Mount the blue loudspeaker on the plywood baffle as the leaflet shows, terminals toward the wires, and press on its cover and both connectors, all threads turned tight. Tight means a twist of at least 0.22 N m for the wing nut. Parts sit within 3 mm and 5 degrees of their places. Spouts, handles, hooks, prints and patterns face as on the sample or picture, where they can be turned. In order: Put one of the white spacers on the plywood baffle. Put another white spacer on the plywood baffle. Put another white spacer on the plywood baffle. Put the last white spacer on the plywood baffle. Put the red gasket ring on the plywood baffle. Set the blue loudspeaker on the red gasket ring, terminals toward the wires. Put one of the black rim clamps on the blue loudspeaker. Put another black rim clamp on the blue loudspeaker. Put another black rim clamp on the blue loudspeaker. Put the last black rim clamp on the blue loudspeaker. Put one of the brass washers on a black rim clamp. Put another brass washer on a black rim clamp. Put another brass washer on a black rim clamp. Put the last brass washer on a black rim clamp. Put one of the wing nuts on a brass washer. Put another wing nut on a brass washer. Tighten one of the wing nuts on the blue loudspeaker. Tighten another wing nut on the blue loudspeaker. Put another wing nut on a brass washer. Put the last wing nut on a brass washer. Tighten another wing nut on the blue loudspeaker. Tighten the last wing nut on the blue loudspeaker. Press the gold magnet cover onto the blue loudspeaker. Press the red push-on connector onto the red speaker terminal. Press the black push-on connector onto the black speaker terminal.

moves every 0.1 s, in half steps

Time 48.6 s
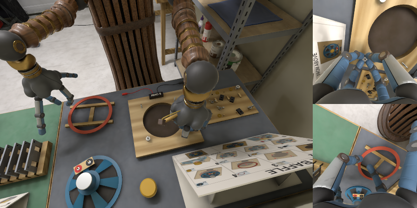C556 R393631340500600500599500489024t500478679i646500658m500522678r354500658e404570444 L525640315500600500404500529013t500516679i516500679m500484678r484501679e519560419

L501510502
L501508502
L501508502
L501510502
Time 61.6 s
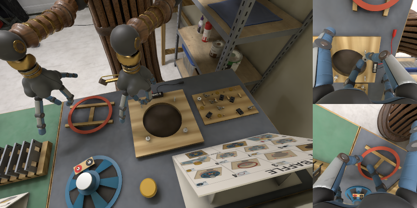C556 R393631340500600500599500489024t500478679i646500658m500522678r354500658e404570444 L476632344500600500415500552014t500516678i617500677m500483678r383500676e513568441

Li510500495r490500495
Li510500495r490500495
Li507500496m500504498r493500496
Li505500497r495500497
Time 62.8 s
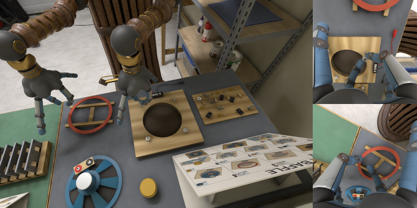C556 R393631340500600500599500489024t500478679i646500658m500522678r354500658e404570444 L476633344500600500415500552014t500517678i630500670m500483678r370500670e513568441

L501508504
L501510502
L501510502
L501510504
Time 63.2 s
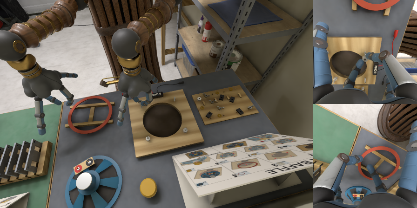C556 R393631340500600500599500489024t500478679i646500658m500522678r354500658e404570444 L476635344500600500415500552014t500517678i630500669m500483678r370500669e513569441

L501510504
L501510502
L501510502
L501508502
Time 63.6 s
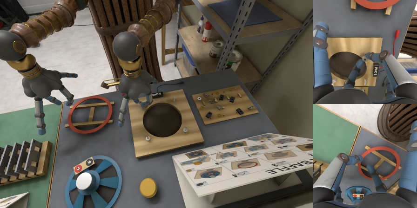C556 R393631340500600500599500489024t500478679i646500658m500522678r354500658e404570444 L476638344500600500415500552014t500517678i630500669m500483678r370500669e513569442

L501508502
L501510502
L501510504
L501510502
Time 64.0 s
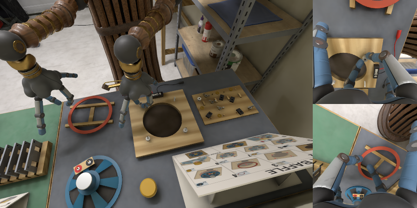C556 R393631340500600500599500489024t500478679i646500658m500522678r354500658e404570444 L476640344500600500415500552014t500517678i630500669m500483678r370500669e513569442

L501510502
L501508502
L501510502
L501510502
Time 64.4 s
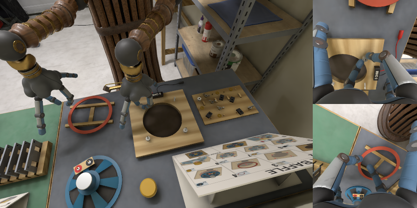C556 R393631340500600500599500489024t500478679i646500658m500522678r354500658e404570444 L476643344500600500415500552014t500517678i630500669m500483678r370500669e513569442

L499508502
L499508502
L501510502
L501508502
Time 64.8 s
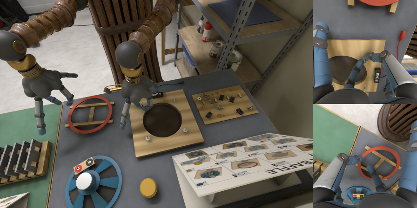C556 R393631340500600500599500489024t500478679i646500658m500522678r354500658e404570444 L476645344500600500415500552014t500517678i630500669m500483678r370500669e513569442

hold
hold
Lt500498499m499503498
Lt500499500m500501500
Lt500501500m500499500
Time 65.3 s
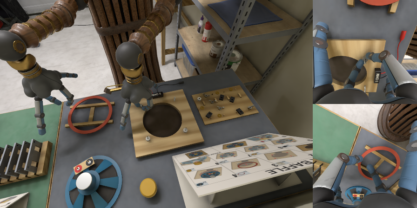C556 R393631340500600500599500489024t500478679i646500658m500522678r354500658e404570444 L476645344500600500415500552014t500517678i630500669m500483678r370500669e513569442

Lm501499500
L501500502t500502500m500498500
Lt500503500m500497500
hold
